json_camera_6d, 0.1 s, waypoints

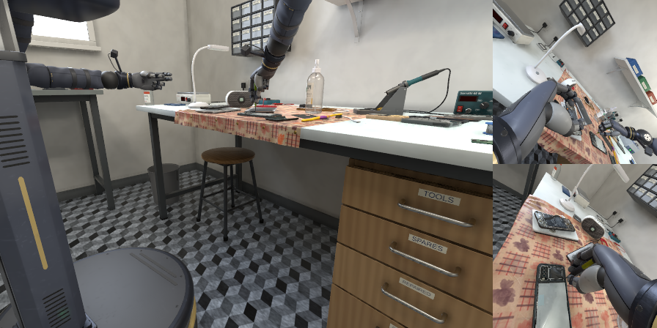R 36 -243 942, -7 90 43, -34 -42 84, 3, tips 16 38 124, 23 57 124, 6 56 125, -10 43 56, -22 42 51. L -339 -366 1042, 95 9 -31, -33 28 -90, 35, tips 15 -22 124, 24 -72 125, 6 -72 125, -10 -40 66, -22 -39 59. Base. Camera 856, 0 -96 -29
{"right": {"position": [0.036, -0.243, 0.942], "rotation": [-0.937, 0.085, -0.339, -0.342, -0.423, 0.839], "gripper": 0.003, "thumb": [0.016, 0.038, 0.124], "index": [0.023, 0.057, 0.124], "middle": [0.006, 0.056, 0.125], "ring": [-0.010, 0.043, 0.056], "little": [-0.022, 0.042, 0.051]}, "left": {"position": [-0.339, -0.366, 1.042], "rotation": [-0.005, -0.956, -0.293, -0.326, 0.278, -0.903], "gripper": 0.035, "thumb": [0.015, -0.022, 0.124], "index": [0.024, -0.072, 0.125], "middle": [0.006, -0.072, 0.125], "ring": [-0.010, -0.040, 0.066], "little": [-0.022, -0.039, 0.059]}, "base": [0.000, 0.000, 0.000]}

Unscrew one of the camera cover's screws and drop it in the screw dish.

{"right": {"position": [0.037, -0.233, 0.943], "rotation": [-0.860, 0.121, -0.496, -0.500, -0.401, 0.768], "gripper": 0.000, "thumb": [0.016, 0.056, 0.117], "index": [0.022, 0.051, 0.122], "middle": [0.006, 0.049, 0.121], "ring": [-0.010, 0.043, 0.056], "little": [-0.021, 0.041, 0.051]}, "left": {"position": [-0.337, -0.366, 1.043], "rotation": [-0.003, -0.957, -0.292, -0.327, 0.277, -0.904], "gripper": 0.035, "thumb": [0.016, -0.023, 0.124], "index": [0.024, -0.071, 0.125], "middle": [0.006, -0.072, 0.125], "ring": [-0.010, -0.040, 0.066], "little": [-0.021, -0.039, 0.059]}, "base": [0.000, 0.000, 0.001]}
